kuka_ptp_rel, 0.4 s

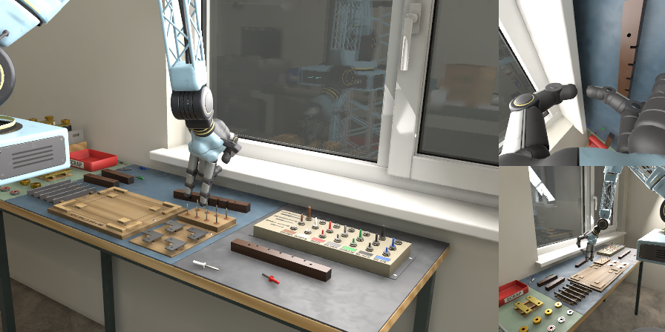R joints 20 40 2 130 143 34 25, 691 -107 104, 66 15 -74, -76 15 -64, 14, tips 0 -20 158, 30 125 157, 0 17 160, -30 122 160. Torso joints 513. Camera -449 -945 509, 80 53 -27, 55 -83 2

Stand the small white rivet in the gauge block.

PTP_REL {A1 -0.66, A2 1.78, A3 -0.66, A4 -0.29, A5 1.03, A6 1.45, A7 -1.03}
GRIP(14.1)
